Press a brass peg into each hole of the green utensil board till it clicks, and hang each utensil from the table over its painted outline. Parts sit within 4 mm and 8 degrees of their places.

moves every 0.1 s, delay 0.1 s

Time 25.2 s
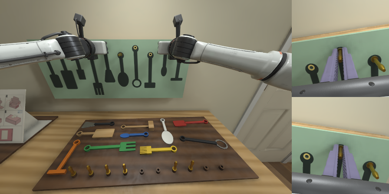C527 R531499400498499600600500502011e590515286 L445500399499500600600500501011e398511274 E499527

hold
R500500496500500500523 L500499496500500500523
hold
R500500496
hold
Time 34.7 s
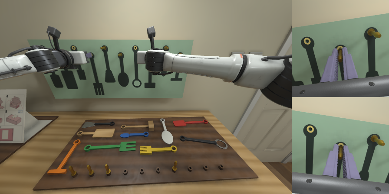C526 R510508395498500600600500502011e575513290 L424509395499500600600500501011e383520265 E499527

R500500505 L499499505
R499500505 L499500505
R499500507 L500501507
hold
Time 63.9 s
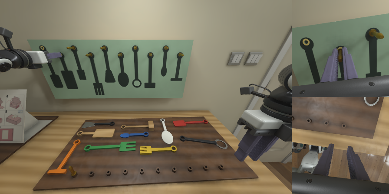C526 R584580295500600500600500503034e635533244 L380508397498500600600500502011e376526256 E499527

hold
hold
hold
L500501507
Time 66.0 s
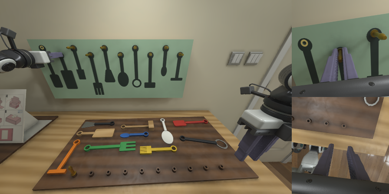C527 R584580295500600500600500503034e635533244 L380508399498499600600500502022e377525258 E499527

hold
hold
L500501498
L500500486
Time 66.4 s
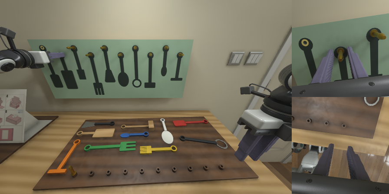C526 R584580295500600500600500503034e635533244 L381508398498500600600500502034e376525257 E499527

L500501473
L504506461498500500500
L509515455495500500500
L515524456490501500500
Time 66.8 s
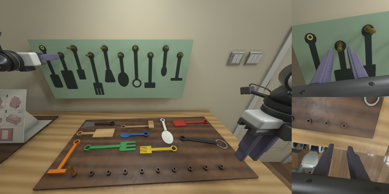C526 R584580295500600500600500503034e635533244 L382512382497503600600500503034e369531244 E499527

L518531461485501500500
L520536466482501500500e495501481
L520536468480501499500
L520536468480500499500
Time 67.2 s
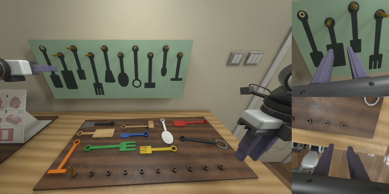C526 R584580295500600500600500503034e635533244 L389524368498524597600500502034e366533236 E499527

L520537468480500500500
L520537469479501500500
L520536468479501499500
L520536468480501499500
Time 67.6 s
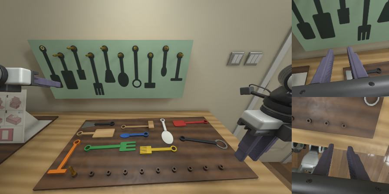C526 R584580295500600500600500503034e635533244 L397540353498551586600501502034e366533234 E499527

L520536468480500500500
L520536468480500500500
L520535468480501499500
L519535468480501499500e503491507
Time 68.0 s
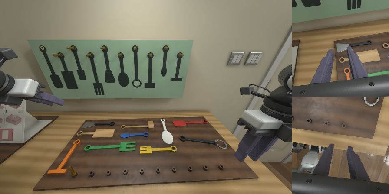C526 R584580295500600500600500503034e635533244 L406556339498574567600501502034e366532236 E499527

L519535468480500500500
L520534468481500500500
L519536467480500499500
L518535468480500499500
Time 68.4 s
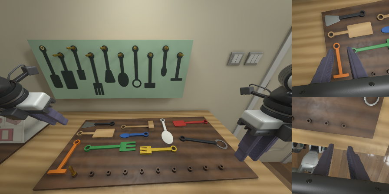C526 R584580295500600500600500503034e635533244 L415573323499592539600500501034e368529241 E499527

L519534468480501499500
L519535468481501499500
L518536469482500499500
L517536472485500500500e506498514
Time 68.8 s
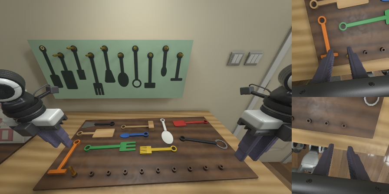C526 R584580295500600500600500503034e635533244 L423587310500599515600500501034e370528246 E499527

L515534476489500500500
L510525485494500499500
L504515493497500499500
L501506498
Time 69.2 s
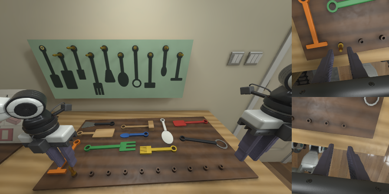C526 R584580295500600500600500503034e635533244 L428600301500600500600500501034e372528251 E499527

hold
hold
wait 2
L500510501
L500521501
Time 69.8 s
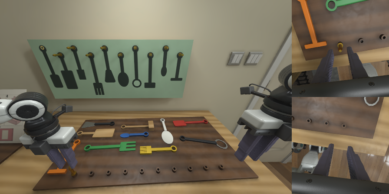C526 R584580295500600500600500503034e635533244 L428601301500600500600500501034e372529251 E499527

L500526499
L500526499
L500520500
L500513501
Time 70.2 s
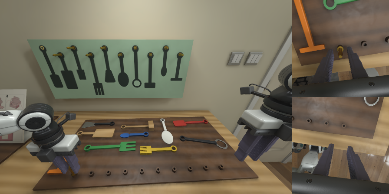C526 R584580295500600500600500503034e635533244 L428612301500600499600500501034e372533253 E499527

L500507500
hold
hold
L500500500500500500466
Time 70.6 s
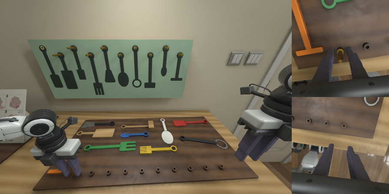C526 R584580295500600500600500503034e635533244 L428615301500600500600500501034e372533253 E499527

hold
hold
hold
hold
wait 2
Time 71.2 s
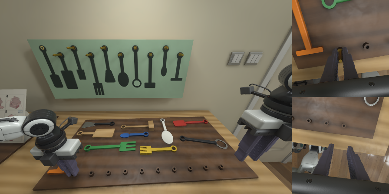C526 R584580295500600500600500503034e635533244 L428615301500600500600500501011e372533253 E499527

hold
L500498500
L500489500
L499479501501500500500
L495469505502500500500e498489492
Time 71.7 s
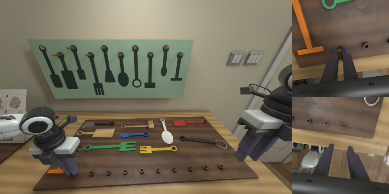C526 R584580295500600500600500503034e635533244 L428611301500600500600500501011e372533252 E499527

L490461511504500500500
L485457518508500500500
L480457524513500501500
L477457528516500501500
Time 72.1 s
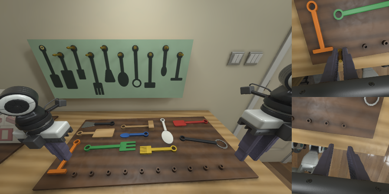C526 R584580295500600500600500503034e635533244 L423594307501599510600499500011e371529248 E499527

L476458530518500501500
L475460532519500500500
L474460532518500500500
L473460532518500501500
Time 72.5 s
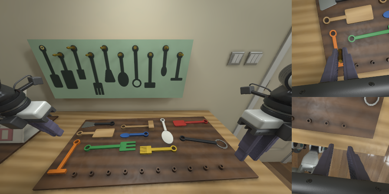C526 R584580295500600500600500503034e635533244 L412575321501593536600499500011e368530239 E499527

L473461533519499501500
L473461533519499500500
L473461533519500500500
L473461533519500501500e498501491
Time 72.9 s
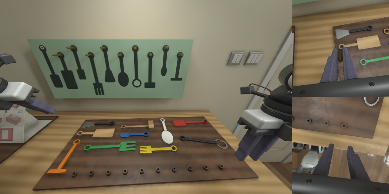C526 R584580295500600500600500503034e635533244 L399556337500577563600499500011e366533234 E499527

L473461533518500501500
L473460533518500500500
L473461533519499500500
L473462533519499500500
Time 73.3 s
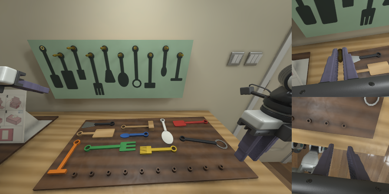C526 R584580295500600500600500503034e635533244 L388541350500560580600499500011e366533233 E499527

L473462533519500500500
L473462534519500501500
L473462534519499501500
L474462534519500500500
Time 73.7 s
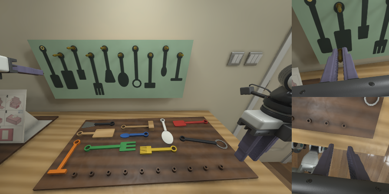C526 R584580295500600500600500503034e635533244 L374522367499532595600500501011e367532236 E499527

L475462535519500500500e505492516
L475464536518499500500e508489522
L477466537516500500500
L480472536511500500500
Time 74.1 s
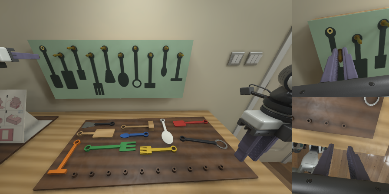C526 R584580295500600500600500503034e635533244 L365507381500509600600500500011e369529242 E499527

L484480532507499500500
L492489523
L498497513
L500500506
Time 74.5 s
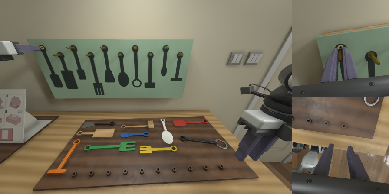C526 R584580295500600500600500503034e635533244 L359500393499500600600500501011e375527256 E499527

L501500502
hold
hold
L501500502
L502500504
